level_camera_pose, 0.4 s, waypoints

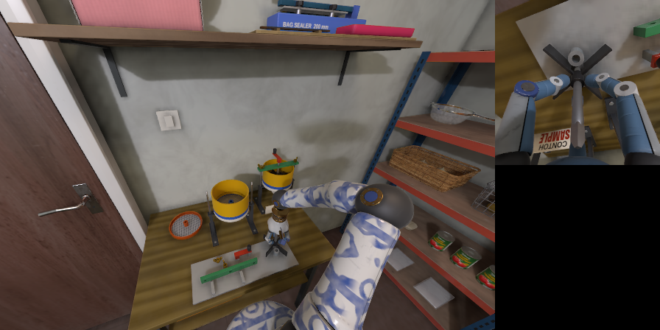R 131 702 471, 0 100 1, -88 -1 47, 26, tips 0 -21 146, 18 11 147, -18 11 147. Base. Camera 1622, 0 53 85, 100 0 0
R533676368500600501412499547026t500500500i500500500m500500500 B500500500

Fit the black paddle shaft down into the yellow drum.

R533675368500600501412499547015t500506500i495497500m506496500
